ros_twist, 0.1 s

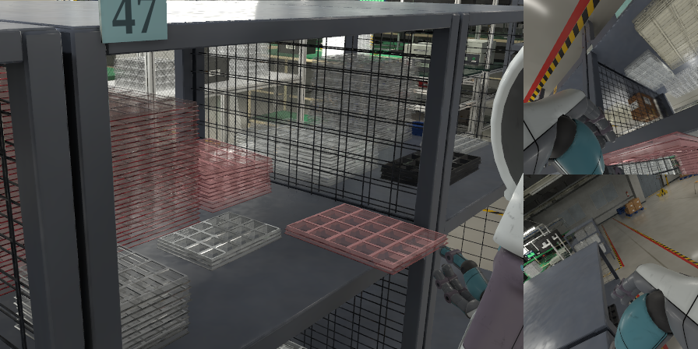R 440 -339 1434, 80 -30 -52, -40 -91 -9, 119, tips 21 -14 152, 30 130 154, 6 130 155. L 390 -231 856, 90 -32 29, -16 37 92, 39, tips 21 -28 153, 30 -88 155, 6 -88 155. Camera -20 819 1363, 61 -73 -30, -76 -65 2

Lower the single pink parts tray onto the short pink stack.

right_twist: {linear: {x: 0.000, y: 0.000, z: 0.000}, angular: {x: 0.00, y: 0.00, z: 0.00}}
right_gripper: {position: 0.119}
right_thumb: {thumb_x: 0.000, thumb_y: 0.000, thumb_z: 0.000}
right_index: {index_x: 0.000, index_y: 0.000, index_z: 0.000}
right_middle: {middle_x: 0.000, middle_y: 0.000, middle_z: 0.000}
left_twist: {linear: {x: 0.047, y: -0.036, z: -0.014}, angular: {x: 0.78, y: 0.25, z: 0.02}}
left_gripper: {position: 0.039}
left_thumb: {thumb_x: 0.000, thumb_y: 0.000, thumb_z: 0.000}
left_index: {index_x: 0.000, index_y: 0.000, index_z: 0.000}
left_middle: {middle_x: 0.000, middle_y: 0.000, middle_z: 0.000}
